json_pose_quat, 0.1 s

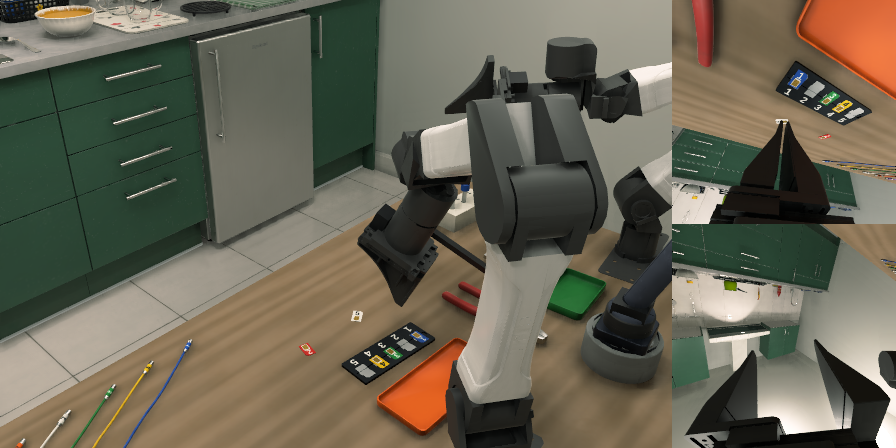R 359 -146 216, 85 51 -8, -51 80 -33, 75. L 277 129 59, 42 3 -91, -13 99 -3, 5. Camera -110 805 630, 52 -69 -50, -80 -60 0
{"right": {"position": [0.359, -0.146, 0.216], "rotation": [0.673, -0.312, 0.667, 0.070], "gripper": 0.075}, "left": {"position": [0.277, 0.129, 0.059], "rotation": [0.214, -0.068, 0.975, -0.002], "gripper": 0.005}}

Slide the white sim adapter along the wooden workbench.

{"right": {"rotation": [0.672, -0.313, 0.667, 0.070]}, "left": {"position": [0.291, 0.129, 0.061], "rotation": [0.201, -0.130, 0.971, 0.008]}}
